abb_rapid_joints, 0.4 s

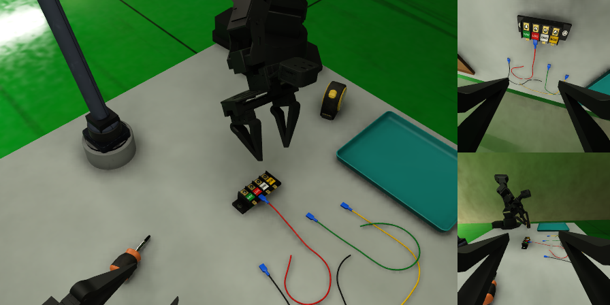R joints 13 12 120 95 84 48, 377 -190 1052, -9 100 -2, 100 9 -2, 66. L joints 65 -2 119 -39 41 90, 304 137 981, 56 -23 -80, 8 97 -23, 66. Camera 607 -305 1568, -45 49 -75, 73 68 0
T_ROB_R: MoveAbsJ [13.0,12.4,120.0,94.6,83.6,48.3], vmax, fine, tool0;
T_ROB_R: g_MoveTo 66.0;
T_ROB_L: MoveAbsJ [65.5,-2.4,119.4,-38.7,40.8,90.1], vmax, fine, tool0;
T_ROB_L: g_MoveTo 65.9;

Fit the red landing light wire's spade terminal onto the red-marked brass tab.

T_ROB_L: MoveAbsJ [65.6,-3.7,120.6,-39.6,40.1,90.6], vmax, fine, tool0;
